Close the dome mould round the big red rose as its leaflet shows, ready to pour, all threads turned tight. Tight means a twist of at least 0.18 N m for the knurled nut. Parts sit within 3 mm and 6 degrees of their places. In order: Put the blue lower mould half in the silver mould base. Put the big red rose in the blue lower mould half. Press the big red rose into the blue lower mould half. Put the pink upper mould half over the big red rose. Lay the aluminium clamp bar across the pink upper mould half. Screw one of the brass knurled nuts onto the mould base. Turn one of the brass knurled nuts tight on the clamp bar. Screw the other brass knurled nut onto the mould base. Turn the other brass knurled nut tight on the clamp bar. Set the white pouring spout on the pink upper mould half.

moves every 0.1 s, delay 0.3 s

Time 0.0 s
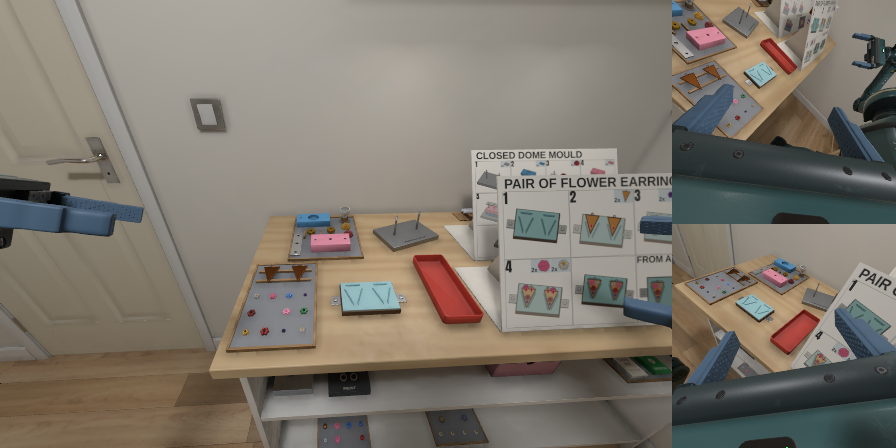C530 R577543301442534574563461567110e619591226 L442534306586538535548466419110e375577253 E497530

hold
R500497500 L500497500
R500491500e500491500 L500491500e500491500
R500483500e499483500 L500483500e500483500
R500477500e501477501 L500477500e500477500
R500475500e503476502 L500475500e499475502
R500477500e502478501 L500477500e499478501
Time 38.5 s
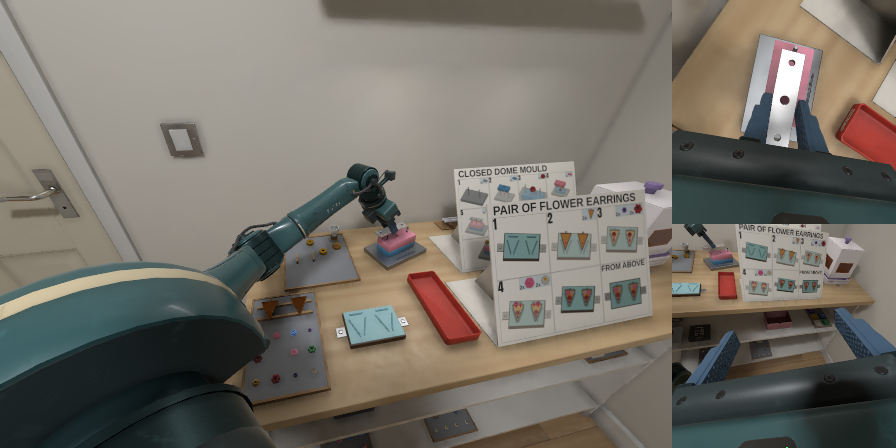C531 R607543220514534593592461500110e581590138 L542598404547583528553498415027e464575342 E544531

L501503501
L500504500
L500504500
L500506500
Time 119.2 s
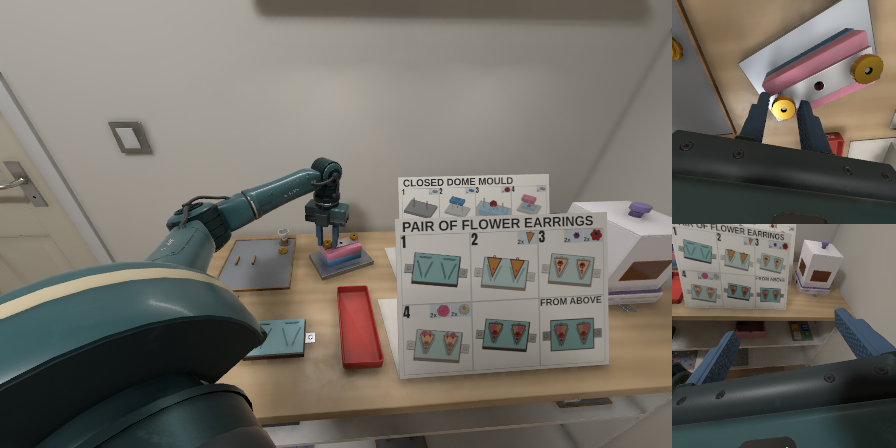C531 R607543220514534593592461500110e581590138 L493605390501600499600499492033e436561341 E544531

L500501500500445501500
L500501500500449500484
L500500500500468500500
hold
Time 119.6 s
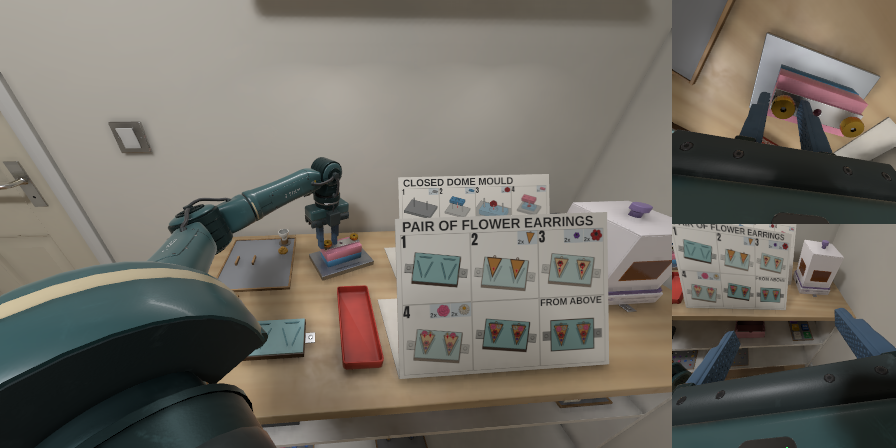C531 R607543220514534593592461500110e581590138 L493605390501600499574500568033e437563341 E544531

hold
L501500500500500500500
hold
hold
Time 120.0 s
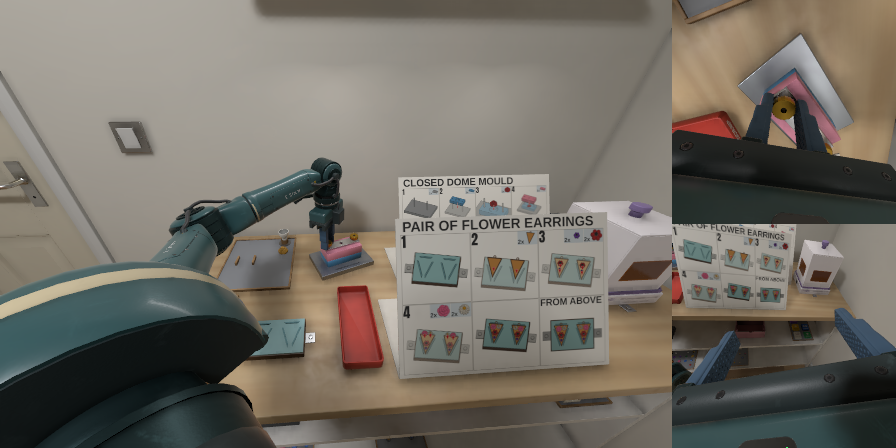C531 R607543220514534593592461500110e581590138 L492605390501600499542500591025e437563341 E544531

L501500500500522500500
L501500500500545500500
L501500500500553499500
L501500500500553499500
L501500500500553499500
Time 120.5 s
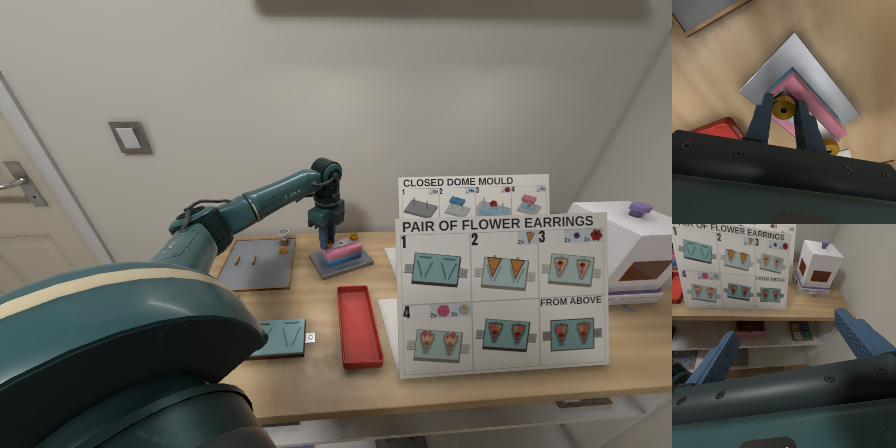C531 R607543220514534593592461500110e581590138 L493605390501600499569500573025e437563341 E544531

L500500500500553499500
L500500500500553499500
L500500500500553500500
L500500500500553500500
